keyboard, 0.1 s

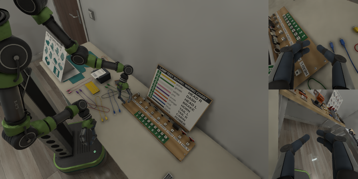R -272 939 365, 7 37 -93, -68 -66 -32, 18, tips 0 -18 146, 12 17 147, -12 17 146. L -47 939 685, 26 65 -71, -95 32 -5, 18, tips 0 18 146, 12 -17 146, -12 -17 146. Base. Camera 1023, 1 76 65, 100 -1 0

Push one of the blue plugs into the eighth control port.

L> a19 f2 s2 k2 e1 l1
